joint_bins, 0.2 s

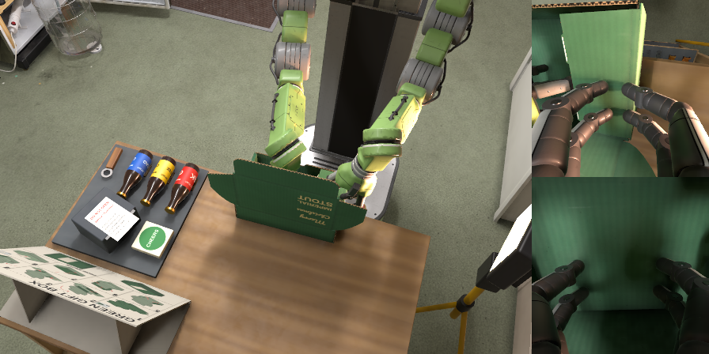R joints -16 9 37 54 138 123 59, 543 -66 777, 1 1 -100, -6 100 1, 80, tips 18 -48 146, 18 48 147, -18 48 147, -18 -48 146. L joints -8 -6 55 62 63 -133 -25, 521 73 853, 7 -24 -97, -5 97 -25, 14, tips 19 8 143, 18 -22 149, -18 -17 147, -18 11 145. Torso joints 681. Base. Camera 1184 131 1910, -52 -20 -83, -35 94 -1

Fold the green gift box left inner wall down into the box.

128 128 128 128 128 128 128 167 128 128 128 128 128 128 128 128 128 128 128 128 128 128 128 128 128 128 128 60 128 131 129 128 129 128 128 128 128 128 130 129 128 128 128 128
